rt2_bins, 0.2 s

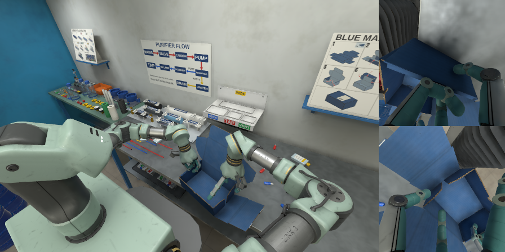R 448 -102 122, -12 2 -99, -18 98 4, 104, tips 0 -33 147, 97 56 127, -29 17 147. L 479 105 56, -1 -28 -96, 66 72 -21, 24, tips 0 34 139, -20 12 88, 3 0 137. Base. Camera 22 -254 784, 63 50 -59, 57 -82 -8

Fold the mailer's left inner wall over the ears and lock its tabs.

0 128 128 107 128 128 128 67 128 128 128 128 128 128 128 128 128 128 128 128 128 128 128 202 128 128 128 128 128 128 128 128 128 128 128 128
